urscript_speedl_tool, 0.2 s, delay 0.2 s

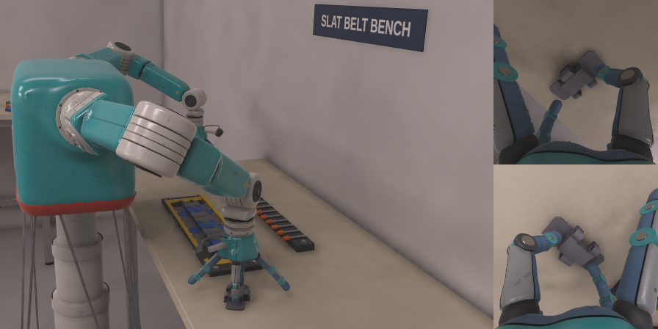R -1 564 1014, 1 100 1, 11 -1 99, 52, tips 0 -33 123, 95 0 110, 0 33 123, -96 0 108. L -164 547 1859, 0 100 0, 54 0 -84, 62, tips 0 38 123, 96 0 108, 0 -37 123, -97 0 108. Base. Camera 586, 1 29 96, 100 -3 0

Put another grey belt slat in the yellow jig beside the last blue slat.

speedl(in_tool([0.000, 0.001, 0.003, 0.00, 0.01, 0.02]), a=5) # right
rq_move(201) # right
set_thumb([0.000, 0.019, 0.000]) # right
set_index([0.000, 0.000, 0.000]) # right
set_middle([0.000, -0.014, 0.000]) # right
set_ring([0.000, 0.000, 0.000]) # right
speedl(in_tool([0.000, 0.000, 0.000, 0.00, 0.00, 0.00]), a=5) # left
rq_move(130) # left
set_thumb([0.000, 0.000, 0.000]) # left
set_index([0.000, 0.000, 0.000]) # left
set_middle([0.000, 0.000, 0.000]) # left
set_ring([0.000, 0.000, 0.000]) # left
set_base([0.000, 0.000, 0.00])
